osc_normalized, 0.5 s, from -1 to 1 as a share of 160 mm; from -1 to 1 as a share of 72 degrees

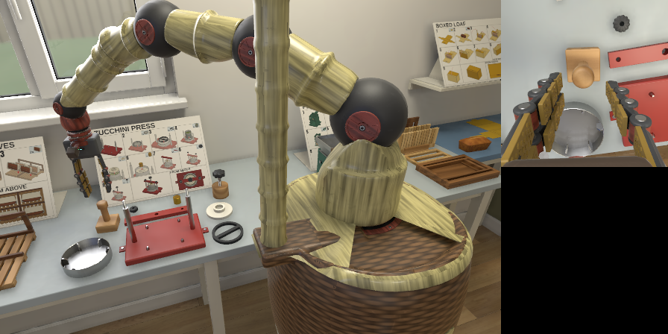R 519 632 162, 0 0 -100, -4 -100 0, 51. Base. Camera -430 319 690, 86 -18 -48, -22 -97 -4

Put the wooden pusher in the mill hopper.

[-0.002, 0.014, -0.037, 0.000, 0.000, 0.000, 0.22, 0.000, 0.000, 0.000]
